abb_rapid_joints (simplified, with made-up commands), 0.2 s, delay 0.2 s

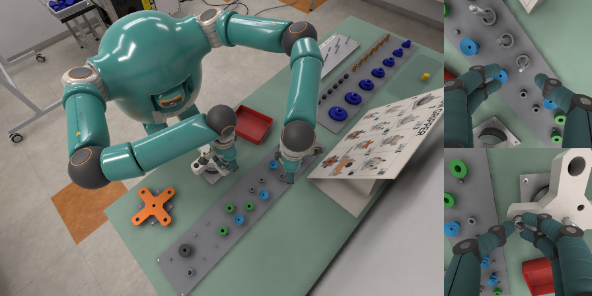R joints 121 42 -74 97 -81 92 74, 474 1 105, -1 0 -100, -99 -14 1, 7, tips 0 -13 145, 12 13 146, -12 10 147. L joints 127 49 -94 74 -75 91 16, 595 152 94, -5 14 -99, 84 -53 -12, 43, tips 0 30 145, 12 -30 147, -12 -29 147. Torso joints 373. Base. Camera 745 -158 756, -43 25 -87, 57 82 -5
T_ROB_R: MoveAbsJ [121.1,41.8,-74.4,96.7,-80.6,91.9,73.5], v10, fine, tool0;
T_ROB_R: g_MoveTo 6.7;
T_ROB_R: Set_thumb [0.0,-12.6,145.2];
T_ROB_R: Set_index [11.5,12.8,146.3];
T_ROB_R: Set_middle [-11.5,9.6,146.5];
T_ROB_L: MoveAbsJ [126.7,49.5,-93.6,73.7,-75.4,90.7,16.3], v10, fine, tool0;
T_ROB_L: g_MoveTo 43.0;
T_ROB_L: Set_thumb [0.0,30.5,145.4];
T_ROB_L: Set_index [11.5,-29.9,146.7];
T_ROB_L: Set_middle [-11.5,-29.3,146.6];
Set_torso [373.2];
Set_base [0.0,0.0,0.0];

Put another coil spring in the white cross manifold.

T_ROB_R: MoveAbsJ [121.2,41.8,-74.4,96.6,-80.5,92.0,73.5], v10, fine, tool0;
T_ROB_R: g_MoveTo 10.6;
T_ROB_R: Set_thumb [0.0,-15.2,145.3];
T_ROB_R: Set_index [11.5,15.3,146.3];
T_ROB_R: Set_middle [-11.5,12.1,146.5];
T_ROB_L: g_MoveTo 43.3;
T_ROB_L: Set_thumb [0.0,30.8,145.5];
T_ROB_L: Set_index [11.5,-29.6,146.8];
T_ROB_L: Set_middle [-11.5,-29.7,146.7];
Set_base [0.2,0.0,0.0];
